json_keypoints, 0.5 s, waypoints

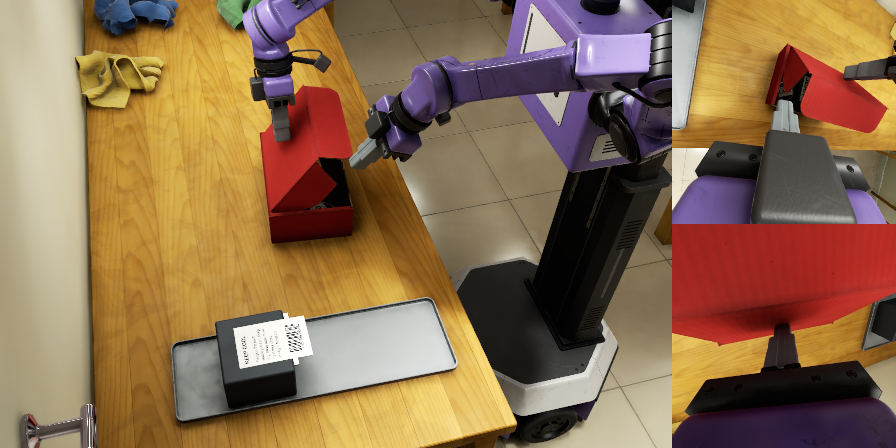R 630 -28 158, -1 26 -97, -2 97 26, 0. L 521 132 206, 52 -23 -82, 3 -96 29, 0. Base. Camera 772 1020 1028, -16 -67 -73, -97 23 0
{"right": {"points": [631.0, -58.4, 273.6, 630.6, -37.3, 155.1, 630.2, -18.0, 160.2]}, "left": {"points": [459.4, 160.2, 305.3, 521.6, 122.9, 209.2, 521.1, 142.0, 203.5]}, "base": [0.0, 0.0, 0.000]}

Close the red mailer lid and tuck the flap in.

{"right": {"points": [630.5, -59.8, 272.9, 629.9, -38.4, 154.4, 629.6, -19.1, 159.6]}, "left": {"points": [487.7, 51.3, 304.3, 519.4, 12.7, 194.7, 519.0, 32.1, 189.6]}}
